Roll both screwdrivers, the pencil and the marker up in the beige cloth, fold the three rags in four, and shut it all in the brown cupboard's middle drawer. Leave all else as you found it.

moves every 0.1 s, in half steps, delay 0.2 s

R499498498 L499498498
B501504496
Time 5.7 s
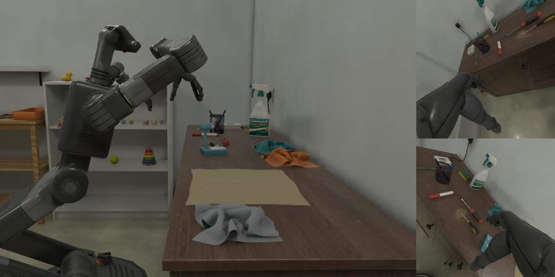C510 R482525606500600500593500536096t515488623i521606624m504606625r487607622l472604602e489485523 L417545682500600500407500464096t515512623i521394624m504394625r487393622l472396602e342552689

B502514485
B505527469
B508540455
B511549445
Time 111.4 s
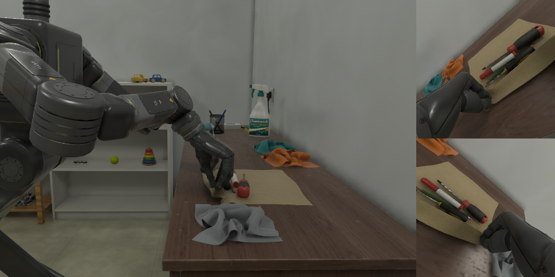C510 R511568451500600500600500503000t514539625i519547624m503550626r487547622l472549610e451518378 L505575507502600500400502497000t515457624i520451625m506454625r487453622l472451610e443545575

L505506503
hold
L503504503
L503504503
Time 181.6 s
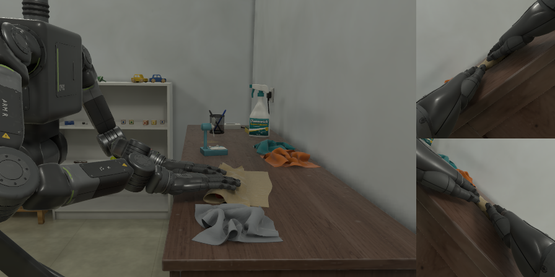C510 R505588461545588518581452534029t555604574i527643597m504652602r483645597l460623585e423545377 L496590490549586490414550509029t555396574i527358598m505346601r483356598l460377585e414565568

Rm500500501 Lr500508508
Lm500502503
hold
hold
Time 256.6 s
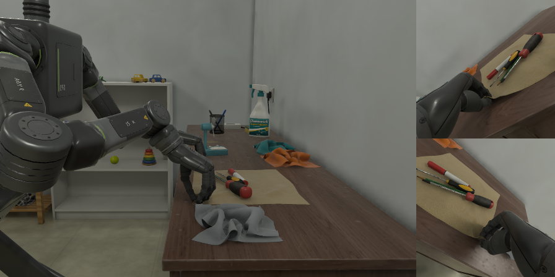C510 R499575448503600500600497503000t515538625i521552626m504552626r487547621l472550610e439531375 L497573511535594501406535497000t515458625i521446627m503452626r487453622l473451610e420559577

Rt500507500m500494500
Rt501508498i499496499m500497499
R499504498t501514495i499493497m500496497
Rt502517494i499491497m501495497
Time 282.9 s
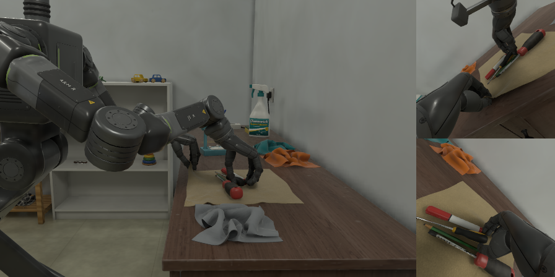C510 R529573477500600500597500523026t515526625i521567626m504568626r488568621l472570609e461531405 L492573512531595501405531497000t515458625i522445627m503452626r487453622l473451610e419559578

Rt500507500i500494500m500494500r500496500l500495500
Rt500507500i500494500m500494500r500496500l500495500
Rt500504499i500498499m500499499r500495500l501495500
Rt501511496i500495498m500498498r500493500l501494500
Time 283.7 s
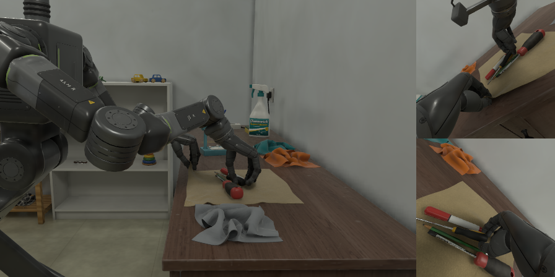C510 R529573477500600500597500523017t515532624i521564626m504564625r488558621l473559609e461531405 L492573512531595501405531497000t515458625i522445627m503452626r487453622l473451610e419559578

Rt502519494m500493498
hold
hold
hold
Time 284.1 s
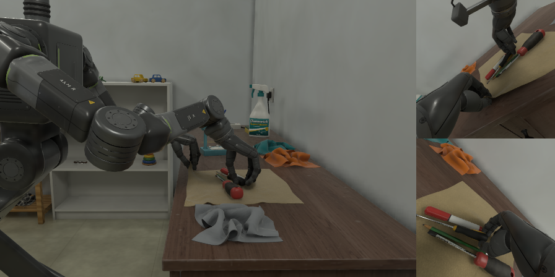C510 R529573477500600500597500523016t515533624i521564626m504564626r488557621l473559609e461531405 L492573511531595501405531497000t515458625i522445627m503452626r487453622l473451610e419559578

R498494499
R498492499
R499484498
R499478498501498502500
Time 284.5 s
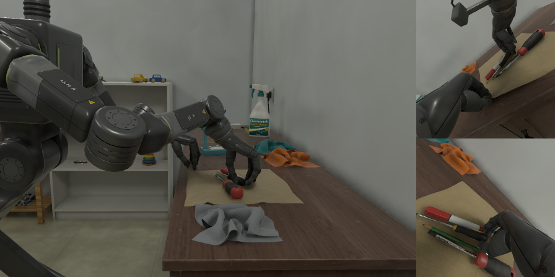C510 R529573477500600500597500523016t516532624i521564626m504563626r488557621l473559609e461531405 L492573512531595501405531497000t515458625i522445627m503452626r487453622l473451610e419559578

R501474496
R502474491t500519493
R504476486500502500500
R505478482500504500500
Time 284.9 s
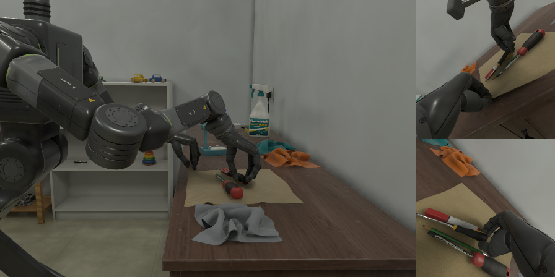C510 R529570476500600500597500524016t516532624i521564626m504563626r488557621l473559609e462529404 L492573512531595501405531497000t515458625i522445627m503452626r487453622l473451610e419559578

R505482482500504500500
R505484482500504500500
R504488486
R504492491500502500500
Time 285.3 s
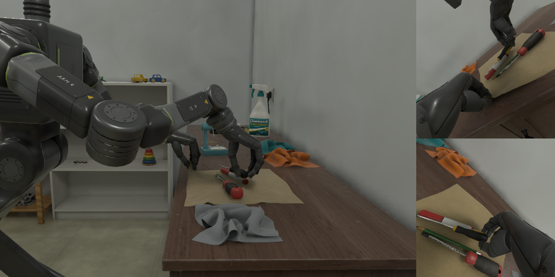C510 R530566473500600500598500522016t515533624i521564626m504563626r488557621l473559609e462528402 L492573511531595501405531497000t515458625i522445627m503452626r487453622l473451610e419559578

hold
hold
hold
R498498499
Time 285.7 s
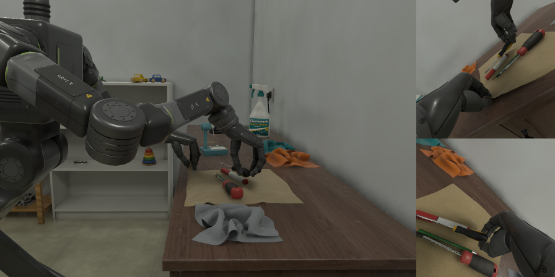C510 R531565471499600500598501521016t515533624i521564626m504563626r488557621l473559609e462527402 L492573511531595501405531497000t515458625i522445627m503452626r487453622l473451610e419559578

R499498496500502500500
R502498493
R505498490500504500500
R509498487499506498500
R510498485499506498500
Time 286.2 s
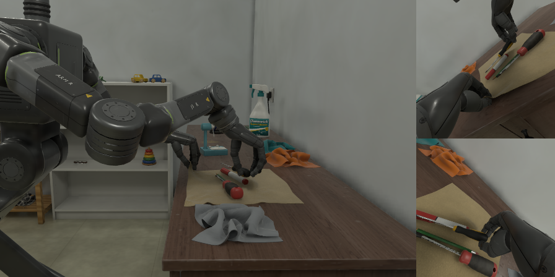C510 R532565470499600500598501520016t515533624i521564626m504563626r488557621l473559609e462527401 L492573511531595501405531497000t515458625i522445627m503452626r487453622l473451610e419559578

R510498485500506500500
R510498485500506500500
R510498485500506500500
R512498484499506498500
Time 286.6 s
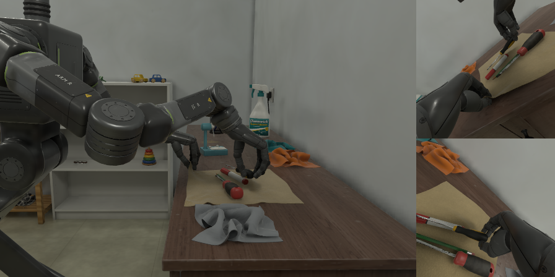C510 R534565467500600500599500515016t515533624i521564626m504563626r488557621l473559609e462527401 L492573511531595501405531497000t515458625i522445627m503452626r487453622l473451610e419559578

R512498484499506498500
R510498485500506500500
R510498485500506500500
R510498485500506500500
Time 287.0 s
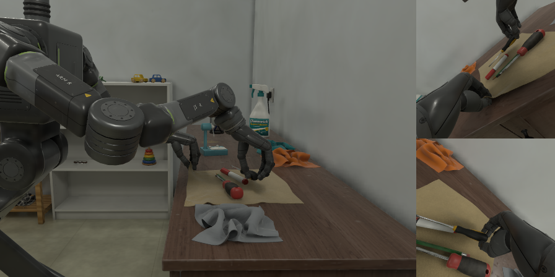C510 R536566464500600500599500512016t515533624i521564626m504563626r488557621l473559609e462527401 L492573511531595501405531497000t515458625i522445627m503452626r487453622l473451610e419559578

R510498485
R510498485500506500500t500518494m500493497
R508500485
R509504487499506498500
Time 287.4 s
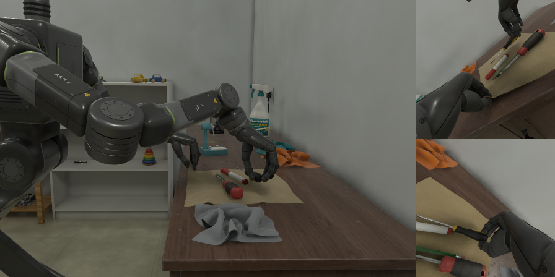C510 R539566462500600500600500509016t515533624i521564626m504563626r488557621l473559609e462526400 L492573511531595501405531497000t515458625i522445627m503452626r487453622l473451610e419559578

R507508488
R505510488500504500500
R503512489500504500500
R504512491500504500500
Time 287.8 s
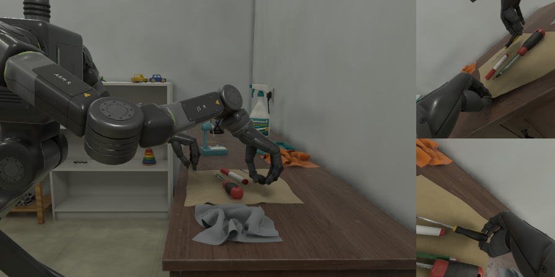C510 R541567459500600500600500505016t515532624i521564626m503563625r488557621l473559609e462527400 L492573511531595501405531497000t515458625i522445627m503452626r487453622l473451610e419559578

R502514493
R499514496e499500496
R491512498
R486506496
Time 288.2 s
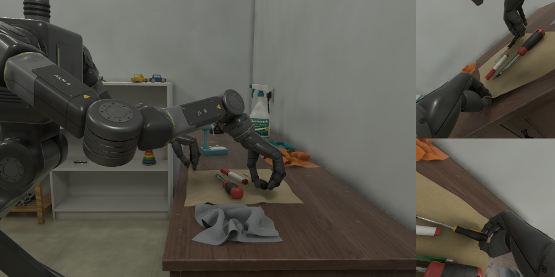C510 R541570457500600500600500503016t515532624i521564626m503563625r488557621l473559609e461528400 L492573511531595501405531497000t515458625i522445627m503452626r487453622l473451610e419559578

R482502497
R482498495
R480498495
R480498495
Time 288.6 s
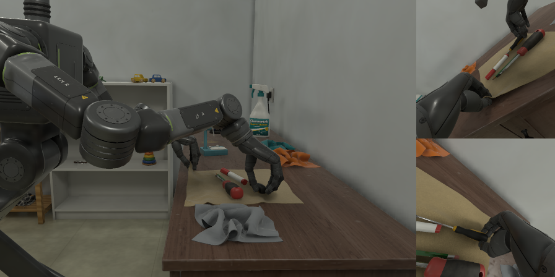C510 R539572457500600500600500503016t515532624i521564626m503563625r488557621l473559609e460528398 L492573511531595501405531497000t515458625i522445627m503452626r487453622l473451610e419559578

R478498496
R478496496
R480498495
R484498496
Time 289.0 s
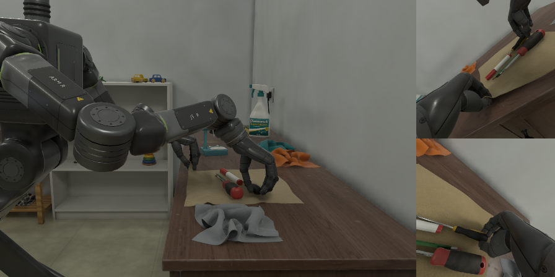C510 R535572456500600500600500503016t515532624i521564626m503563625r488557621l473559609e458529395 L492573511531595501405531497000t515458625i522445627m503452626r487453622l473451610e419559578

R489498497
R492498500
hold
hold
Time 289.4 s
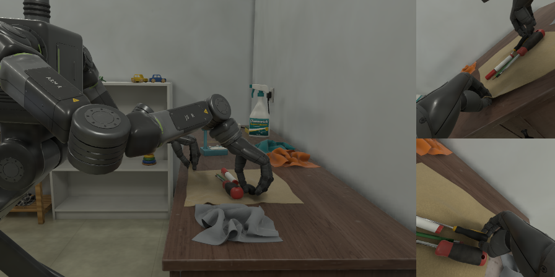C510 R533572455500600500600500503016t515532624i521564626m503563625r488557621l473559609e457529394 L492573511531595501405531497000t515458625i522445627m503452626r487453622l473451610e419559578

hold
hold
R498498499500502500500
hold
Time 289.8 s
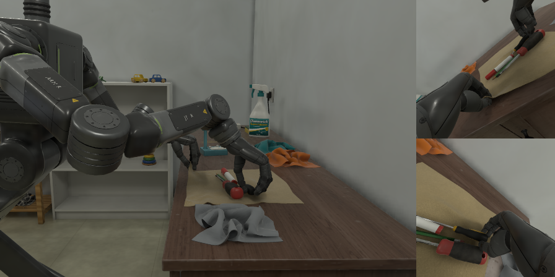C510 R533572455500600500600500503016t515532624i521564626m503563625r488557621l473559609e457530394 L492573511531595501405531497000t515458625i522445627m503452626r487453622l473451610e419559578

R496500499500502500500
R496502499500504500500
R493504498
R493504498502504499500
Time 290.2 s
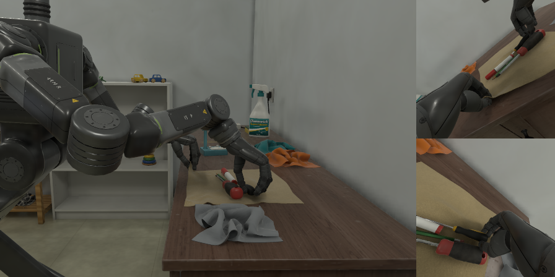C510 R532573455500600499600500502016t515532624i521564626m503563625r488557621l473559609e457530394 L492573511531595501405531497000t515458625i522445627m503452626r487453622l473451610e419559578

R493502498502504499500
R496502499500506500500
R496500499
hold
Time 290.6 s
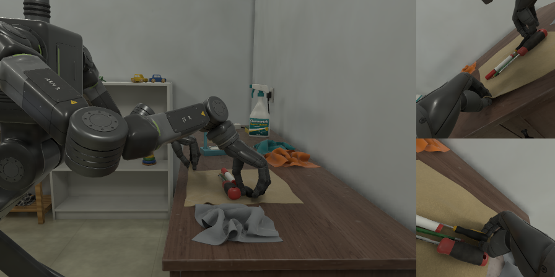C510 R531574454500600500600500498016t515532624i521564626m503563625r488557621l473559609e456531394 L492573511531595501405531497000t515458625i522445627m503452626r487453622l473451610e419559578

R498500499
hold
hold
hold
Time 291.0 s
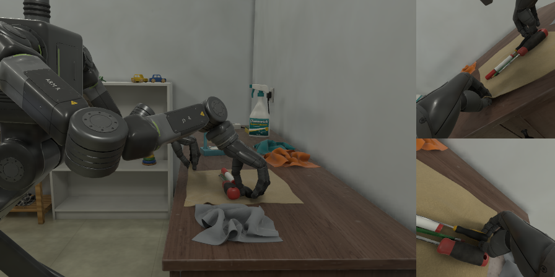C510 R531574454500600500600500498016t515532624i521564626m503563625r488557621l473559609e456531394 L492573511531595501405531497000t515458625i522445627m503452626r487453622l473451610e419559578

hold
hold
Rt500510497i500492498m501496498
Rt500501500i500499500m500499500
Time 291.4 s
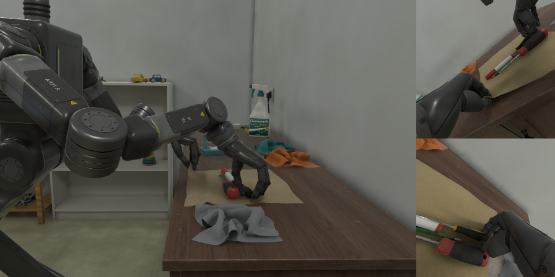C510 R531574454500600500600500498016t515532624i521564626m503563625r488557621l473559609e456531394 L492573511531595501405531497000t515458625i522445627m503452626r487453622l473451610e419559578

Rt500499500i500501500m500501500r500501500l500501500
Rt500499500i500502500m500502500r500502500l500502500
Rt500499500i500502500m500502500r500503500l500503500
Rt500498500i500503500m500503500r500504500l500504500
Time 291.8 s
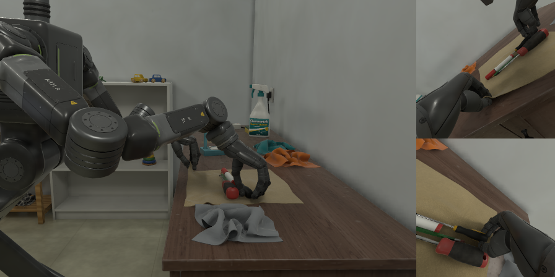C510 R531574454500600500600500498020t515530625i521565626m503565626r488558621l473560609e456531394 L492573511531595501405531497000t515458625i522445627m503452626r487453622l473451610e419559578

Rt500497500
Ri500501500m500501500
Ri500499500
Rm500499500
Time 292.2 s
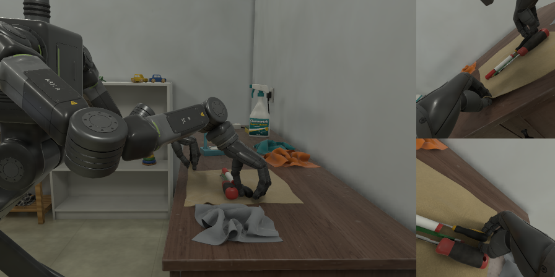C510 R531574454500600500600500498025t514528625i521568626m503568626r488562621l473564609e456531394 L492573511531595501405531497000t515458625i522445627m503452626r487453622l473451610e419559578

Rt501498500
hold
hold
hold
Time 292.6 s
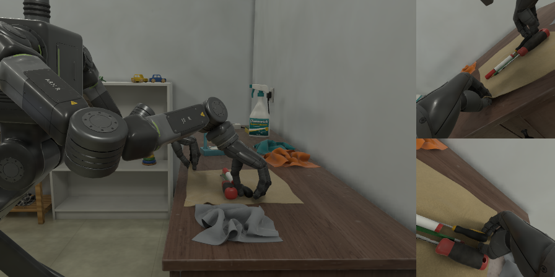C510 R531574454500600500600500498025t515527624i521567626m503567626r488562621l473564609e456531394 L492573511531595501405531497000t515458625i522445627m503452626r487453622l473451610e419559578

hold
R498492501t500500499
R498484501
R499470502t500501500
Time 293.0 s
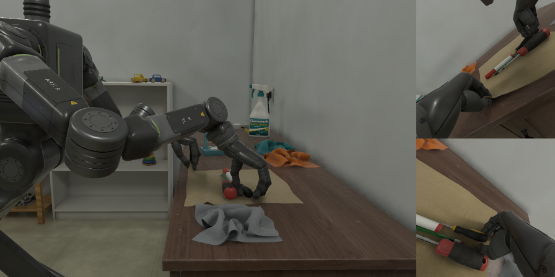C510 R531573454500600500600500498025t515527624i521567626m503567626r488562621l473564609e456531394 L492573511531595501405531497000t515458625i522445627m503452626r487453622l473451610e419559578

R498460501t500500501r500503500l500503500
R492454500i500499500r500505500l500505500
R480456497501500498500
R465466495501498496500e488488474
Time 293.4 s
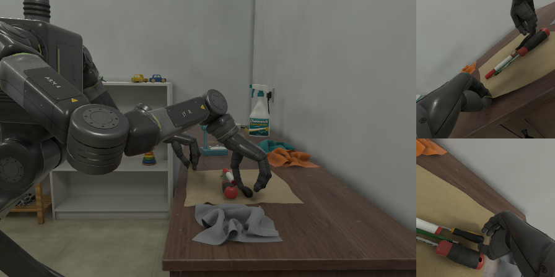C510 R530566454500600500600500498025t515527625i521567626m503567626r488566621l473567609e457529393 L492573511531595501405531497000t515458625i522445627m503452626r487453622l473451610e419559578

R452478491501496496500m501500500e480492466
R441488490499496496500
R437492491499498496500
R437492491501498496500
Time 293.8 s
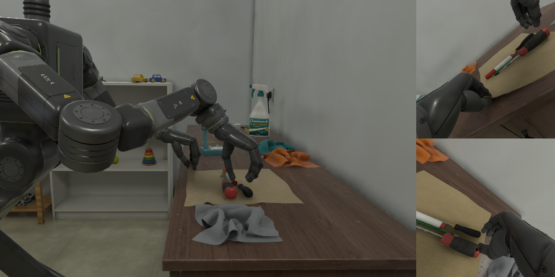C510 R523563453503600500600497500025t515527625i521566626m504567626r488567621l473569609e453527387 L492573511531595501405531497000t515458625i522445627m503452626r487453622l473451610e419559578

R439494490501496496500
R438498489
R439504490
R439510490500498500500
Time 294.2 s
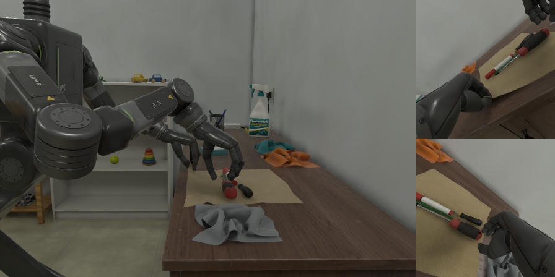C510 R511562451506600500600494501025t515527625i521566626m504567626r488567621l473569609e447528381 L492573511531595501405531497000t515458625i522445627m503452626r487453622l473451610e419559578

R441512490499498498500e469498471
R445512491
R452510493
R465508495
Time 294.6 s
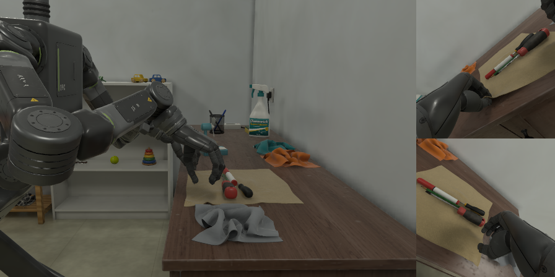C510 R499564448507600500600493502025t515527625i521566626m504567626r488567621l473569609e441528375 L492573511531595501405531497000t515458625i522445627m503452626r487453622l473451610e419559578

R479504498500498500500
R489500499
R496500499
hold
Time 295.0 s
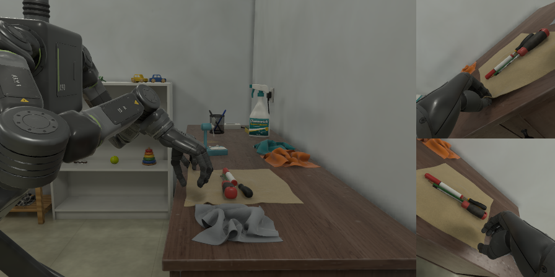C510 R495565448507600501600493503025t515527625i521566626m504567626r488567621l473569609e438529373 L492573511531595501405531497000t515458625i522445627m503452626r487453622l473451610e419559578

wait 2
R501500502
R502502501
R505508503499500502500
R507512502499502504500
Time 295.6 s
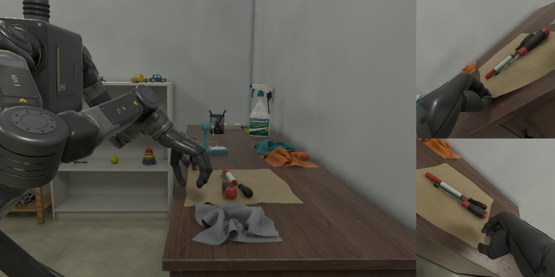C510 R495566448507600501600493503025t515527625i521566626m504567626r488567621l473569609e438529373 L492573511531595501405531497000t515458625i522445627m503452626r487453622l473451610e419559578

R509516504499502504500
R511520503499500504500
R509522502
R505522503501500502500
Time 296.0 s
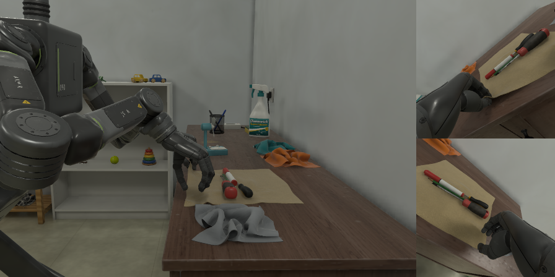C510 R497569448504600500600496503025t515527625i521566626m504567626r488567621l473569609e439530375 L492573511531595501405531497000t515458625i522445627m503452626r487453622l473451610e419559578

R502520501501500502500
R501518502
R500512500
R498508501
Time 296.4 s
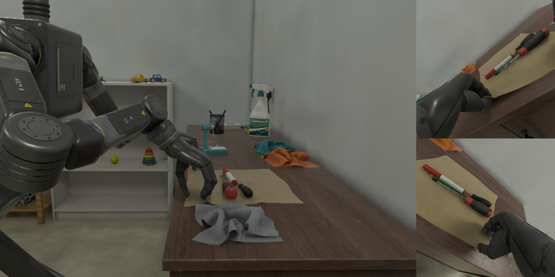C510 R498573448503600500600497503025t515527625i521566626m504567626r488567621l473569609e439531375 L492573511531595501405531497000t515458625i522445627m503452626r487453622l473451610e419559578

hold
hold
hold
Rt500501500m500499500r500499500
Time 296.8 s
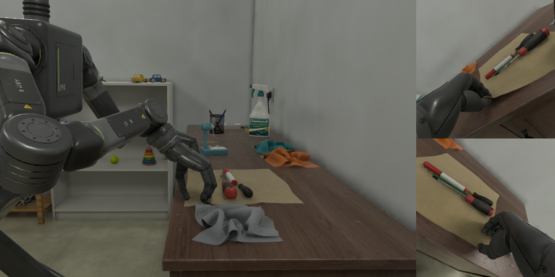C510 R497574448503600500600497503024t515527625i521566626m504567626r488567621l473569609e438532375 L492573511531595501405531497000t515458625i522445627m503452626r487453622l473451610e419559578

R501500502
R501504502
R501506502
R500506500
R500508500
Rt501501500
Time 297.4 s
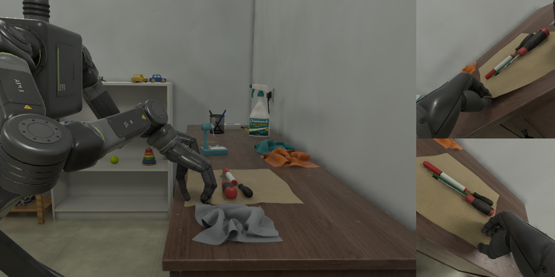C510 R498575448503600500600497503024t514527625i521566626m504566626r488566621l473569609e438532375 L492573511531595501405531497000t515458625i522445627m503452626r487453622l473451610e419559578

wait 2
Rt501506500i500493500m500494500r500496500l500495500
R500506500
Ri500493500m500494500r500496500l500495500
R500506500t501506499i500493499m500494499r500496500l500495500
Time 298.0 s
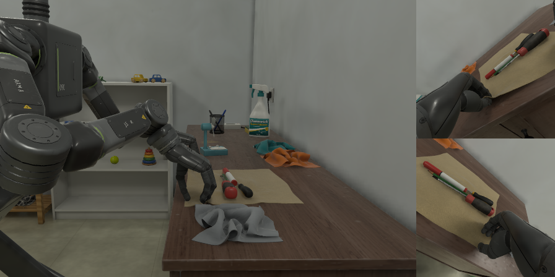C510 R497575448503600500600497503016t514530625i521561626m504562626r488563621l473565609e438532376 L492573511531595501405531497000t515458625i522445627m503452626r487453622l473451610e419559578

R500504500t501506500i500493500m500494500r500496500l500495500
Ri500493500m500494500r500496500l500495500
R500504500t500505500i500494500m500495500r500496500l500495500
R500506500t500506499i500493498m500494499r500496500l500495500
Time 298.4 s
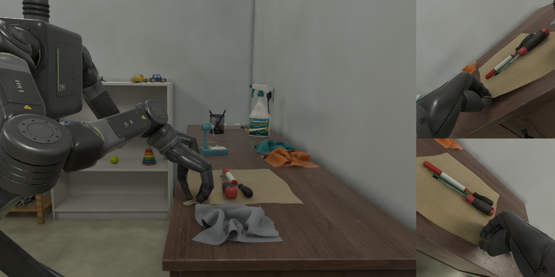C510 R498575448503600500600497503004t515535625i521554626m504555626r488559621l472559609e438532376 L492573511531595501405531497000t515458625i522445627m503452626r487453622l473451610e419559578

Rt500506499i500494498m500494499r500495500l500495500
Rt500502500m500495500r500495500l500495500
Rt501507498i500497499m500499499r500492500l500494500
Rt501512497i500496499m500498499
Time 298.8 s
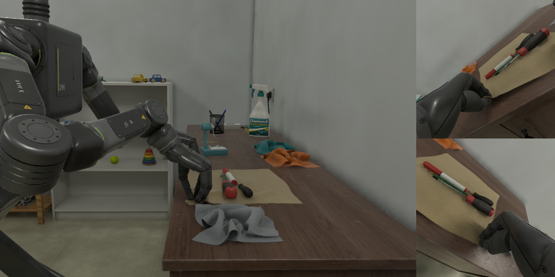C510 R498575449503600500600497503000t514537625i521546624m504549626r488553621l472553609e438532376 L492573511531595501405531497000t515458625i522445627m503452626r487453622l473451610e419559578

R499506498t502515496i499495498
Rt502513496m500498499
Rm500498499
R502506499
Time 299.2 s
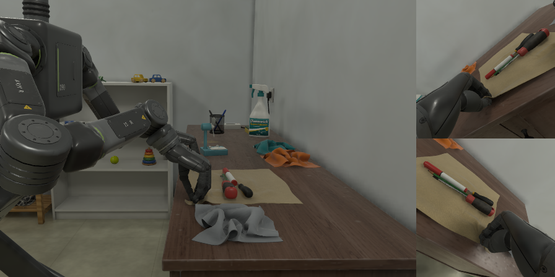C510 R498575449503600500600497503000t513542624i521548625m504548625r488547621l472549609e438532376 L492573511531595501405531497000t515458625i522445627m503452626r487453622l473451610e419559578

hold
R504506499m500498499
hold
R504504499
R504506499
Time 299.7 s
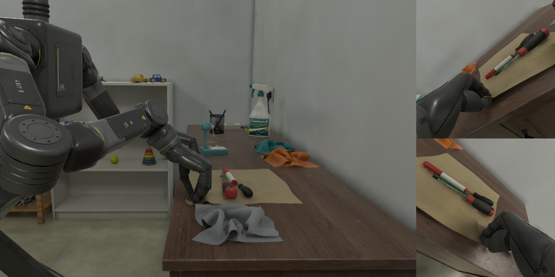C510 R498575449503600500600497503000t513542624i521547625m504548625r488547621l472549609e438532376 L492573511531595501405531497000t515458625i522445627m503452626r487453622l473451610e419559578

hold
R504504499
R504506499
hold
